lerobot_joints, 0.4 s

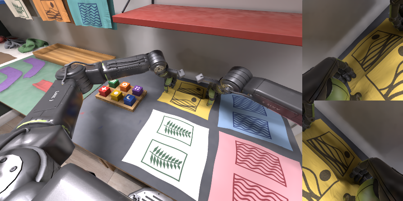R joints 89 24 -89 88 -123 71 -118, 588 -44 15, 0 0 -100, 99 14 0, 37, tips 15 23 124, 21 75 125, 4 74 125, -12 74 122, -27 76 109. L joints 83 41 -81 92 61 -65 43, 595 160 15, 1 -1 -100, -98 22 -1, 35, tips 15 -24 124, 21 -73 125, 4 -73 125, -12 -74 122, -28 -76 109. Torso joints 276. Base. Head 25 45. Camera 96 35 428, 64 30 -71, 42 -91 0
{"right_j1.pos": 88.8, "right_j2.pos": 23.7, "right_j3.pos": -89.1, "right_j4.pos": 87.8, "right_j5.pos": -123.4, "right_j6.pos": 70.7, "right_j7.pos": -118.5, "right_grip.pos": 39, "right_thumb_x.pos": 15.1, "right_thumb_y.pos": 22.8, "right_thumb_z.pos": 123.9, "right_index_x.pos": 20.9, "right_index_y.pos": 75.3, "right_index_z.pos": 125.1, "right_middle_x.pos": 4.3, "right_middle_y.pos": 74.4, "right_middle_z.pos": 125.2, "right_ring_x.pos": -12.2, "right_ring_y.pos": 74.2, "right_ring_z.pos": 121.8, "right_little_x.pos": -27.4, "right_little_y.pos": 76.2, "right_little_z.pos": 109.3, "left_j1.pos": 83.5, "left_j2.pos": 40.7, "left_j3.pos": -81.5, "left_j4.pos": 91.9, "left_j5.pos": 60.8, "left_j6.pos": -65.1, "left_j7.pos": 42.6, "left_grip.pos": 36, "left_thumb_x.pos": 15.3, "left_thumb_y.pos": -23.6, "left_thumb_z.pos": 123.6, "left_index_x.pos": 21.1, "left_index_y.pos": -73.5, "left_index_z.pos": 125.3, "left_middle_x.pos": 4.1, "left_middle_y.pos": -73.2, "left_middle_z.pos": 125.2, "left_ring_x.pos": -12.5, "left_ring_y.pos": -74.1, "left_ring_z.pos": 122.1, "left_little_x.pos": -27.9, "left_little_y.pos": -75.7, "left_little_z.pos": 109.3, "t1.pos": 276.4, "forward.pos": 0.0, "left.pos": 0.0, "turn_left.pos": 0.0, "pan.pos": 25.0, "tilt.pos": 45.0}

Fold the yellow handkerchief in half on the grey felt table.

{"right_j1.pos": 88.5, "right_j2.pos": 23.6, "right_j3.pos": -89.3, "right_j4.pos": 87.7, "right_j5.pos": -123.2, "right_j6.pos": 70.8, "right_j7.pos": -118.5, "right_grip.pos": 12, "right_thumb_x.pos": 16.6, "right_thumb_y.pos": 42.1, "right_thumb_z.pos": 119.4, "right_index_x.pos": 20.9, "right_index_y.pos": 63.8, "right_index_z.pos": 123.5, "right_middle_x.pos": 4.3, "right_middle_y.pos": 69.4, "right_middle_z.pos": 124.1, "right_ring_x.pos": -12.2, "right_ring_y.pos": 69.2, "right_ring_z.pos": 121.8, "right_little_x.pos": -27.4, "right_little_y.pos": 71.2, "right_little_z.pos": 109.3, "left_j1.pos": 83.1, "left_j2.pos": 40.8, "left_j3.pos": -81.7, "left_j4.pos": 91.9, "left_j5.pos": 60.9, "left_j6.pos": -65.1, "left_j7.pos": 42.5, "left_grip.pos": 21, "left_thumb_x.pos": 16.2, "left_thumb_y.pos": -34.9, "left_thumb_z.pos": 121.9, "left_index_x.pos": 21.1, "left_index_y.pos": -66.9, "left_index_z.pos": 124.3, "left_middle_x.pos": 4.2, "left_middle_y.pos": -69.3, "left_middle_z.pos": 124.3, "left_ring_x.pos": -12.5, "left_ring_y.pos": -68.1, "left_ring_z.pos": 122.1, "left_little_x.pos": -27.9, "left_little_y.pos": -69.7, "left_little_z.pos": 109.3, "t1.pos": 276.1, "forward.pos": 0.1, "left.pos": 0.0, "turn_left.pos": 0.0, "pan.pos": 25.0, "tilt.pos": 45.1}
